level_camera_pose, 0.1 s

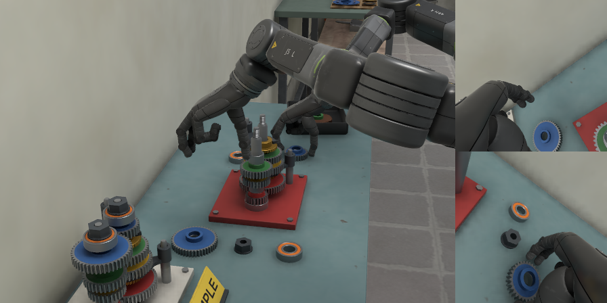R 149 595 1307, 0 100 1, -92 0 39, 62, tips 15 9 125, 24 85 126, 6 86 126, -10 40 66, -21 39 59. L -29 445 980, 0 100 0, 97 0 -22, 89, tips 15 6 124, 25 -98 126, 6 -98 126, -10 -40 65, -22 -40 58. Base. Camera 1435, -1 42 91, 100 2 0
R537649577500600501408500539062t500500500i500500500m500500500r500500500l500500500 L493611495500600500597500478089t500500500i500500500m500500500r500500500l500500500 B500500500

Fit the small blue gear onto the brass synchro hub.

R537650577500600500408500539062l500500499 L485621487500600500597500478091t501500500i500498499m500499500
